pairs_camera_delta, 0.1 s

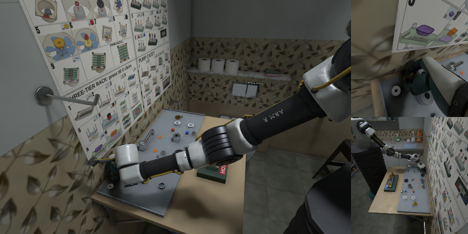R -263 248 751, -22 87 43, -42 -49 76, 20, tips 15 29 124, 24 64 126, 7 64 125, -10 40 63, -21 39 57. Base. Camera 638, -3 -84 -55

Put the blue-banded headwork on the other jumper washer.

position x=+2 y=-11 z=-7 rotation rx=+0.0 ry=+0.0 rz=+0.0 grip=-15 thumb thumb_x=+1 thumb_y=+15 thumb_z=-4 index index_x=-1 index_y=-8 index_z=-2 middle middle_x=+0 middle_y=-8 middle_z=-3 ring ring_x=+0 ring_y=+0 ring_z=-3 little little_x=+1 little_y=+0 little_z=-2 | base forward=+0 left=+0 turn_left=+0.0
